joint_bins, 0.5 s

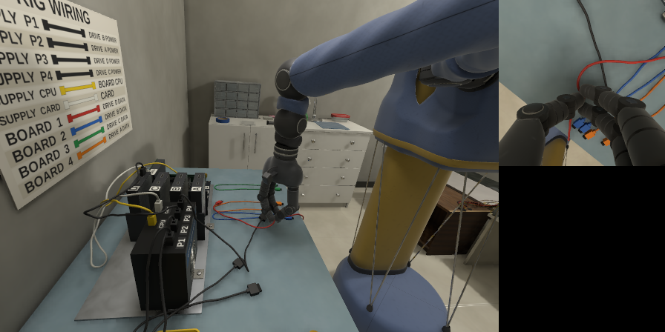R joints 101 24 105 121 69 -2 -97, 272 -763 854, 0 0 -100, -72 -70 0, 0, tips 0 -7 177, 15 6 178, -15 5 178. Torso joints 683. Base. Camera 787 -901 1231, -91 9 -41, 7 100 7

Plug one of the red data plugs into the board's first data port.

132 128 125 131 128 131 125 1 128 128 128 128 128 128 128 128 128 127 128 128 128
